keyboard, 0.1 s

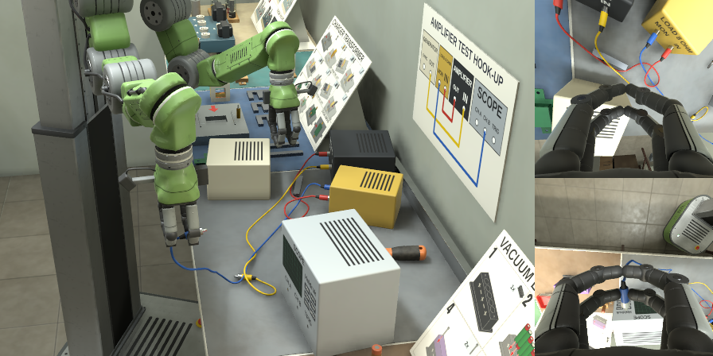R -149 734 1098, 0 100 0, -25 0 97, 0, tips 19 -8 130, 18 5 130, -18 12 130, -18 -12 131. L 44 867 1738, 6 98 -17, 29 -18 -94, 0, tips 18 9 143, 18 -5 144, -18 -6 143, -18 7 143. Base. Camera 1014, 0 49 87, 100 0 0

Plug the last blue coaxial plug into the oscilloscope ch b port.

L> thumb 0 -3 -3 index 0 4 -5 middle 0 4 -5 ring 0 -5 -4
